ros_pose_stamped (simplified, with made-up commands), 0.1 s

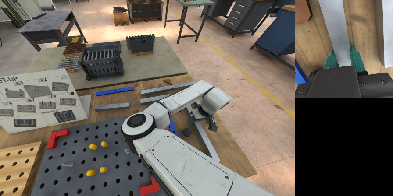R 673 -140 -12, 0 0 -100, 1 -100 0, 30. Base. Head -12 55. Camera 513 180 540, 56 -12 -82, -21 -98 0
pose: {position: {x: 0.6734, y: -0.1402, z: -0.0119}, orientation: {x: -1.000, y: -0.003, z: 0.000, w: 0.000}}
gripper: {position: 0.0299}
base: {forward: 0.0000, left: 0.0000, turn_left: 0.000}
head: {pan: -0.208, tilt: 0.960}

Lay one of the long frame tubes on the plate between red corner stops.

pose: {position: {x: 0.6724, y: -0.1281, z: 0.0238}, orientation: {x: -1.000, y: 0.023, z: 0.000, w: 0.000}}
gripper: {position: 0.0182}
base: {forward: 0.0000, left: -0.0001, turn_left: 0.000}
head: {pan: -0.206, tilt: 0.961}
